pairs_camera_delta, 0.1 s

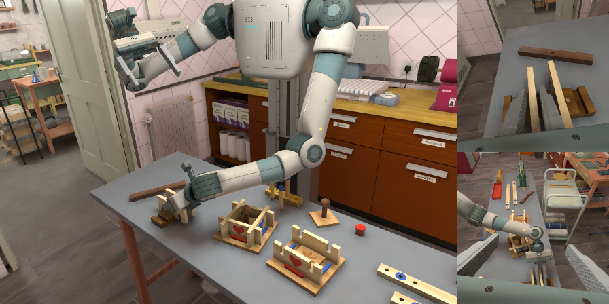R -218 -227 949, 55 78 -29, -80 40 -45, 128. L -207 181 1086, -57 32 75, 66 -37 66, 24. Base. Camera 1491, -7 -90 -43

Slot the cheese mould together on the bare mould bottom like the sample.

R: position x=+0 y=+0 z=+0 rotation rx=+0.0 ry=+0.0 rz=+0.1 | L: position x=+1 y=+0 z=+0 grip=-24
